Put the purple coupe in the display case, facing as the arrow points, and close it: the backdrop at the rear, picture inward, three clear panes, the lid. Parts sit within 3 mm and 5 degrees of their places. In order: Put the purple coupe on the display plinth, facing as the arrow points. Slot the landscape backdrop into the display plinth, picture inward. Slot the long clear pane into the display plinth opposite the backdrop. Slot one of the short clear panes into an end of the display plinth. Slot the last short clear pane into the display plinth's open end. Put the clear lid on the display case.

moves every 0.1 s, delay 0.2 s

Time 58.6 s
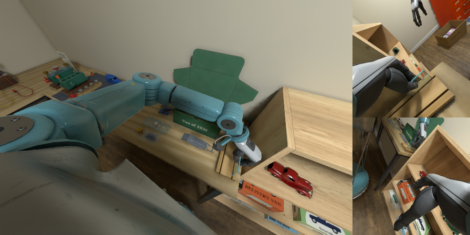C550 R605619193500600501493499600096t515488623i521606624m504606625e551582134 L560616292500600500413500549000t515460624i520446625m505447625e474561333 E535550

L500474500
L500473500
L500478500
L500486500
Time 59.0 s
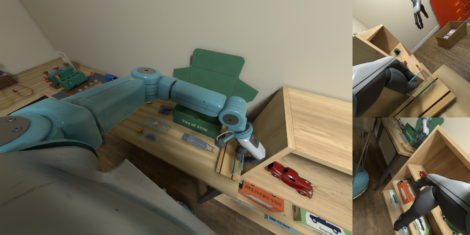C550 R605619193500600501493499600096t515488623i521606624m504606625e551582134 L560609291500600500413500549000t515459623i520446625m505447625e475556335 E535550

L500493500
hold
hold
hold
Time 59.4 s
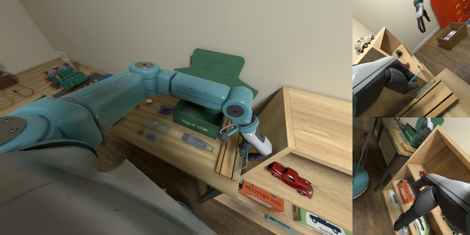C550 R605619193500600501493499600096t515488623i521606624m504606625e551582134 L560602292500600500413501549000t515459623i520446625m505447625e475553335 E535550

L499490500
L497479502
L488469506
L476465511
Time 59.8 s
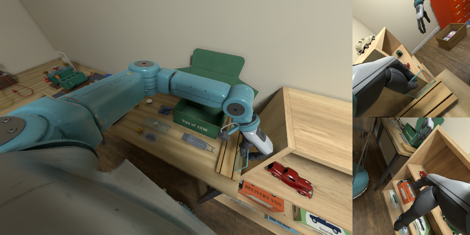C550 R605619193500600501493499600096t515488623i521606624m504606625e550582134 L560600292500600500413500549000t515459623i520446625m505447625e475552336 E535550

L464473517e463484511
L456487521e452491510
L452495523e447497507
L451499524e445500503
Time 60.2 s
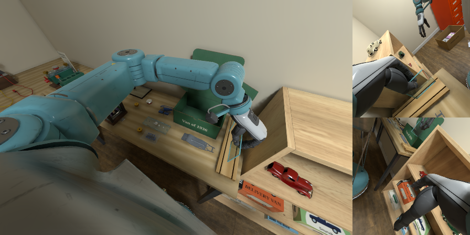C550 R605619193500600501493499600096t515488623i521606624m504606625e551582134 L548588298501600500413501549000t515459623i520446625m505447625e465546339 E535550

L451501524500501501500e445501498
L451501523e443499494
L451501523500501500500
L451500523
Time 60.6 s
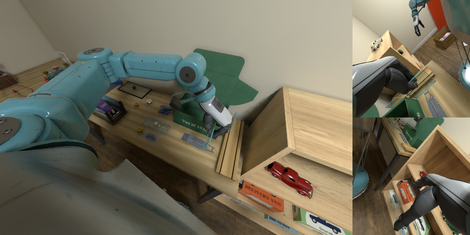C550 R605619193500600501493499600096t515488623i521606624m504606625e551582134 L527587308501600500413501549000t515459623i520446625m505447625e441545341 E535550

L451500524500501500500
L451500523
L451500523
L451500523499501500500
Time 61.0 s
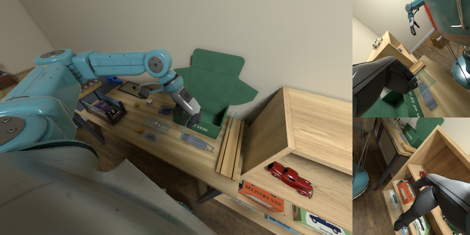C550 R605619193500600501493499600096t515488623i521606624m504606625e551582134 L506587318502600500414502550000t515459623i520446625m505447625e417544335 E535550

L452500524500501499500
L452501524500500499500
L451501523500500499500
L451500523500501499500
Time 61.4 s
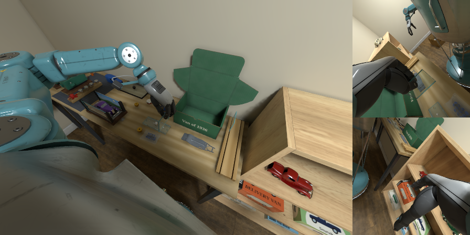C550 R605619193500600501493499600096t515488623i521606624m504606625e551582134 L485587328503600500414503551000t515459623i520446625m505447625e399541323 E535550

L451500523500501499500
L451500524500501498500
L451500524500501498500
L451500523500500498500e491498487
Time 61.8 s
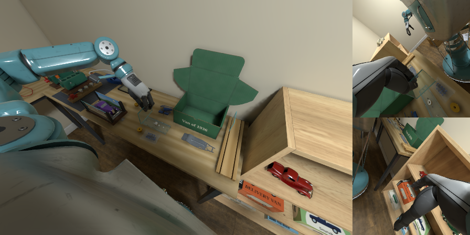C550 R605619193500600501493499600096t515488623i521606624m504606625e551582134 L464587338506600499414506551000t515459623i520446625m505447625e388537312 E535550

L451501523500500498500e494502491
L451501523501501498500
L451501523501501498500
L451500524500500498500
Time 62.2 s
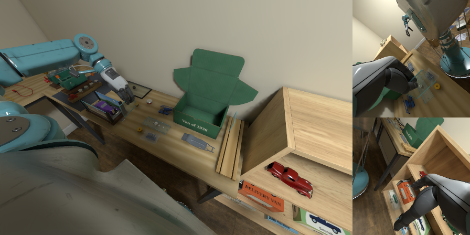C550 R605619193500600501493499600096t515488623i521606624m504606625e551582134 L443587349510599499415510552000t515459623i520446625m505447625e384536305 E535550

L452502523500500498500
L456505521500501498500
L470509515
L484513509500500500500
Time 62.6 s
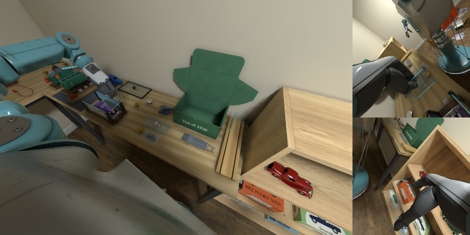C550 R605619193500600501493499600096t515488623i521606624m504606625e551582134 L422588359515599499416513552000t515459623i520446625m505447625e384536306 E535550

L494511504
L498505502
L500502500
hold
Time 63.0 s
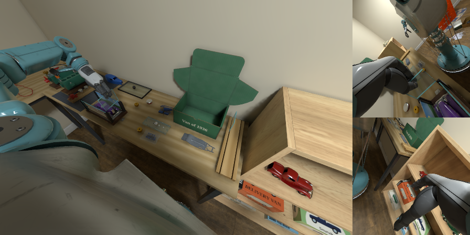C550 R605619193500600501493499600096t515488623i521606624m504606625e551582134 L415592362516599499416514553000t515459623i520446625m505447625e387538310 E535550

hold
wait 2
L500505500
L499509500500500499500
L499509500
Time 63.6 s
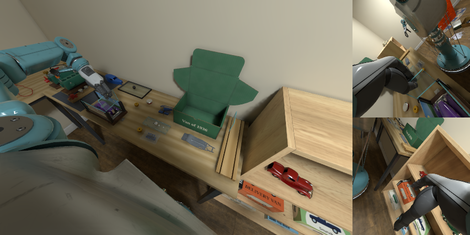C550 R605619193500600501493499600096t515488623i521606624m504606625e551582134 L415592362516599499416514553000t515459623i520446625m505447625e387538310 E535550

L500507500
L500504500499500500500
L500502500497500501500
L500502501497500502500
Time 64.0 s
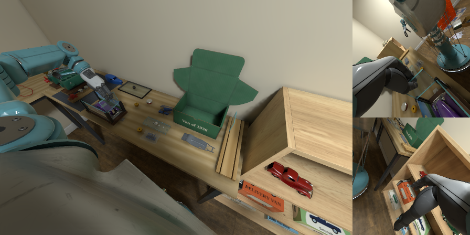C550 R605619193500600501493499600096t515488623i521606624m504606625e551582134 L415596362517599499416515553000t515459623i520446625m505447625e387538310 E535550

L501503502497500502500
L501503502
L501503501
hold
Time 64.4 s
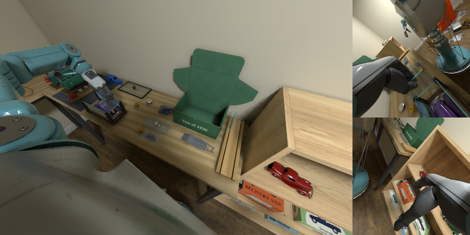C550 R605619193500600501493499600096t515488623i521606624m504606625e551582134 L415597362515599495416515552000t515459623i520446625m505446625e389539313 E535550

hold
hold
L500506501499501500500
L500513501
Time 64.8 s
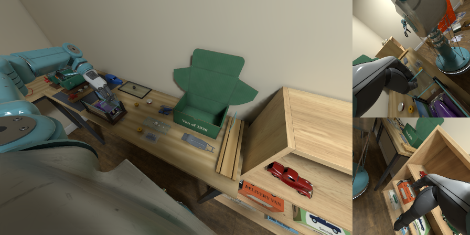C550 R605619193500600501493499600096t515488623i521606624m504606625e551582134 L416597362514599495416515552000t515459623i520446625m505446625e389540313 E535550

L501520500
L500525500
L500526500
L500524500
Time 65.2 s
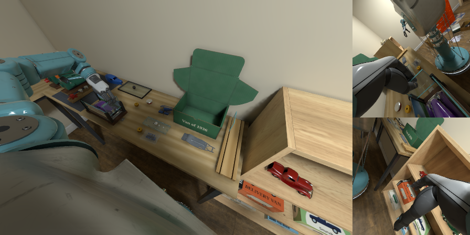C550 R605619193500600501493499600096t515488623i521606624m504606625e551582134 L416604362514599493416516552000t515459623i520446625m505446625e391541315 E535550

L500517500
L500510500
hold
L500501500
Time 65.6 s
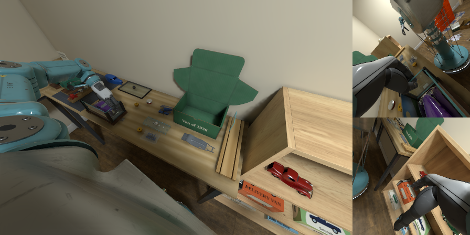C550 R605619193500600501493499600096t515488623i521606624m504606625e551582134 L416613363515599493416516552000t515459623i520446625m505446625e393544317 E535550

L500501500
hold
Lt499500500i501502499m500503499
Lt499500500i500501500m500501500
L500500500t500501500i500499500m500499500
L500496500i499499500m500498500
L500490500t500501500i500498500m500498500
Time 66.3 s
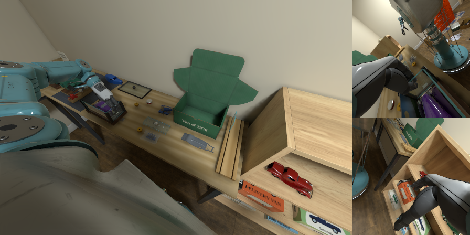C550 R605619193500600501493499600096t515488623i521606624m504606625e551582134 L416613363515599494416516553000t515461624i521446625m504447625e393544318 E535550

L500481500t500502500i500497500m500497500
L502473500501500500500t500506500i500494500m500493500
L513470498506502500500i500495500
L526471495512504500500
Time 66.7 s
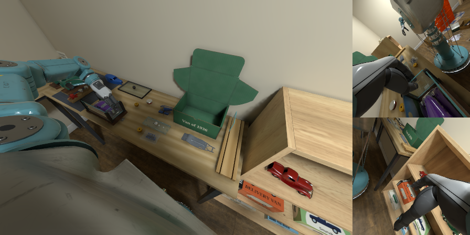C550 R605619193500600501493499600096t515488623i521606624m504606625e551582134 L416609362514599494416516553003t515462624i520443625m504444625e392542316 E535550

L540477493512504499500t500503501i501498500
L549484493508502499500
L554489494505500499500
L555493493503499499500
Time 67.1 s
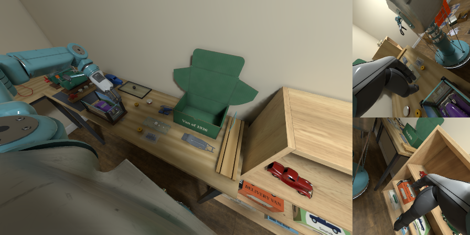C550 R605619193500600501493499600096t515488623i521606624m504606625e551582134 L426597361514599506419508558014t515467624i520439625m504438625e386537309 E535550

L555494492502498499500
L555495493502498499500
L555496494502499499500
L555496493502499499500
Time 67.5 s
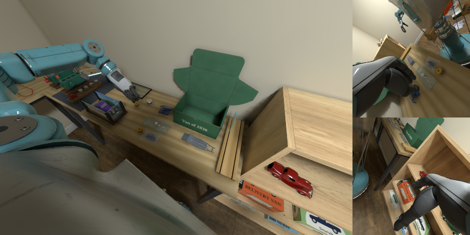C550 R605619193500600500493499600096t515488623i521606624m504606625e551582134 L449593358515598512418505557016t515469625i521438625m504438625e387537311 E535550

L555496493502499499500
L555497494503498500500e522506523
L556498494e527503525
L555498494502499499500e531506525
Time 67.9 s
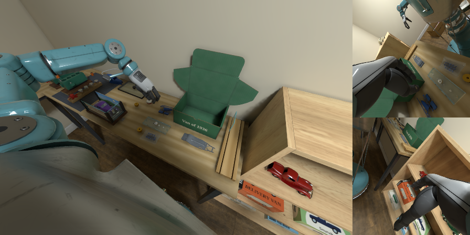C550 R605619193500600500493500600096t515488623i521606624m504606625e551582134 L473592355515598515417504556016t515469625i521438625m504438625e394541319 E535550

L555500494502499499500e534508524
L555501494e537507523
L555501494502498500500e540504522
L555502494e543503520
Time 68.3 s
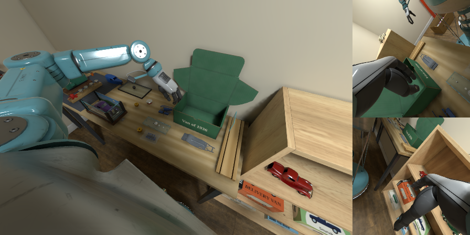C550 R605619193500600500493500600096t515488623i521606624m504606625e551582134 L497591353514597519416502554016t515469625i521438625m504438625e408543330 E535550

L555503495501499499500e545503517
L555505496501499499500
L554507496
L554508496501499500500
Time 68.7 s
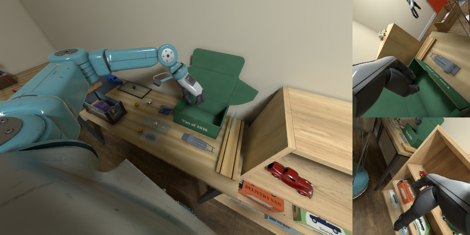C550 R605619193500600500493500600096t515488623i521606624m504606625e551582134 L521592350514597521415501553016t515469625i521438625m504438625e427545338 E535550

L554509496501498499500
L555509496e552503499
L555509497500499500500e554502495
L553510497500499500500e554504491
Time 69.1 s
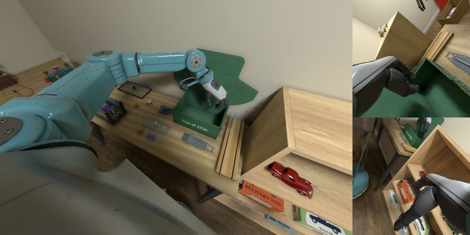C550 R605619193500600500493500600096t515488623i521606624m504606625e551582134 L545595348514597522414501551016t515469625i521438625m504438625e449547341 E535550

L547516497e548509487
L539521498501499499500e541511485
L524523499
L510521500
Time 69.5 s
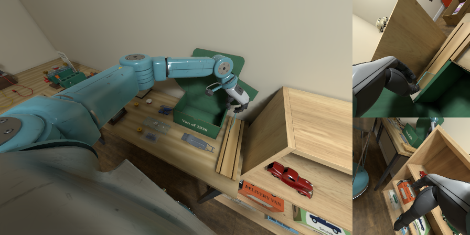C550 R605619193500600500493500600096t515488623i521606624m504606625e550582134 L567600346513597521413501550016t515469625i521438625m504438625e472549337 E535550

L502514501
L500506501
L500502500
hold
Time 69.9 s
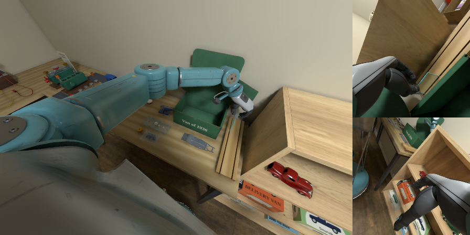C550 R605619193500600500493500600096t515488623i521606624m504606625e551582134 L574609346513597522413501549016t515469625i521438625m504438625e479554333 E535550

hold
hold
hold
L500508500
L499515500500499500500
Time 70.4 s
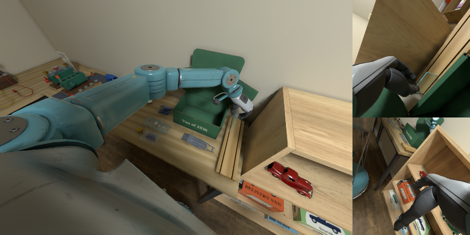C550 R605619193500600501493499600096t515488623i521606624m504606625e551582134 L574609346514597522413501549016t515469625i521438625m504438625e479554333 E535550

L499518500
L500515500
L500509500
L500503500
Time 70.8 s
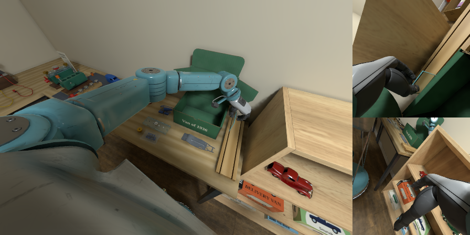C550 R605619193500600501493499600096t515488623i521606624m504606625e551582134 L574614346513597522413501549016t515469625i521438625m504438625e479557333 E535550

hold
hold
Lt501490499i500509499m500507500
Lm500510498
Li500509499
